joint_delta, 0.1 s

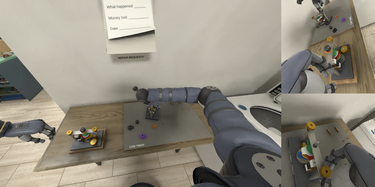R joints 75 43 -90 105 51 -110 134, 518 -265 985, 0 1 -100, 27 -96 -1, 21, tips 16 29 124, 24 65 126, 6 65 125, -10 43 56, -22 42 51. L joints 76 74 -83 94 123 -65 -68, 483 329 1044, 1 -7 -100, -20 98 -7, 18, tips 15 -30 124, 24 -63 126, 6 -63 125, -10 -40 66, -21 -39 60. Torso joints 788. Base. Camera 130 -30 1509, 71 -27 -65, -35 -94 0

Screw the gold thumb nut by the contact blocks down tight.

R525504467505511522499502t499498500i500501500m500502500r500500500l500500500 L501500500500500499501501t500500500i500500500m500499500r500500500l500500500
